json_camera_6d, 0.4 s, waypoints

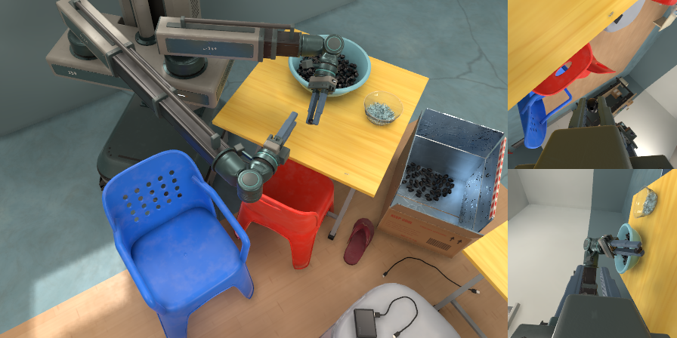R 105 -131 1149, 48 -73 49, -2 55 84, 26. L 181 -149 1305, -26 96 -4, 64 14 -75, 17. Camera 1693, 2 -55 -84
{"right": {"position": [0.105, -0.131, 1.149], "rotation": [0.877, 0.410, -0.251, -0.016, 0.547, 0.837], "gripper": 0.026}, "left": {"position": [0.181, -0.149, 1.305], "rotation": [0.718, 0.223, 0.659, 0.645, 0.143, -0.751], "gripper": 0.017}}

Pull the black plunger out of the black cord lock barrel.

{"right": {"position": [0.118, -0.161, 1.168], "rotation": [0.890, 0.387, -0.242, -0.011, 0.549, 0.836], "gripper": 0.026}, "left": {"position": [0.180, -0.184, 1.255], "rotation": [0.885, 0.392, 0.252, 0.346, -0.192, -0.918], "gripper": 0.014}}
